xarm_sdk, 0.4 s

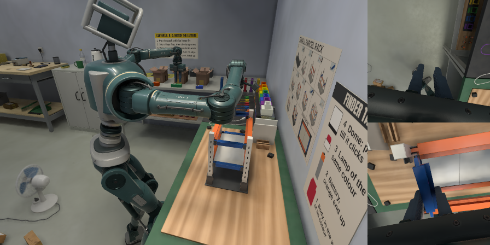R 499 -223 251, 0 0 -100, -60 -80 0, 26. L 508 472 238, 0 0 -100, 64 -77 0, 21. Base. Camera -61 -939 645, 35 82 -45, 91 -41 -3
right.set_servo_cartesian([499.3, -222.6, 250.7, -179.8, -0.1, -36.6])
right.set_gripper_position(199)
left.set_servo_cartesian([507.8, 472.0, 238.5, -180.0, 0.0, 39.9])
left.set_gripper_position(162)
base.move(0.0, 0.0, 0.0)

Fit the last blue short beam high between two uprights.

right.set_servo_cartesian([502.0, -218.9, 247.2, -179.8, -0.1, -36.1])
right.set_gripper_position(5)
left.set_servo_cartesian([507.7, 472.1, 238.5, -180.0, 0.0, 39.9])
